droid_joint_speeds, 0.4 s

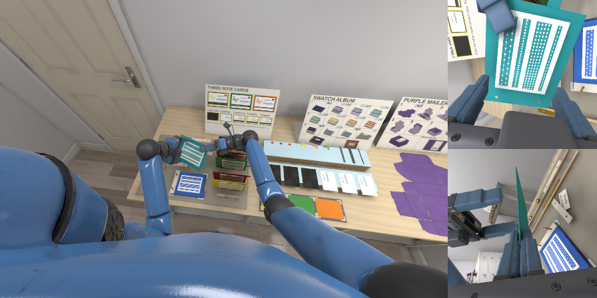R joints -24 25 67 70 -81 156, 494 193 201, -23 92 -33, 55 -16 -82, 5. L joints 22 -6 129 21 -94 -122, 466 288 206, 55 -15 -82, -78 23 -58, 94. Torso joints 748. Base. Head 11 57. Camera 99 14 860, 53 11 -84, 20 -98 0

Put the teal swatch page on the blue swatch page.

[0.00, 0.01, -0.01, 0.00, 0.01, 0.00, 1.00, 0.00, 0.00, -0.03, 0.02, 0.03, 0.00, 0.00, 0.000, 0.000, 0.000, 0.000, 0.00, 0.00]
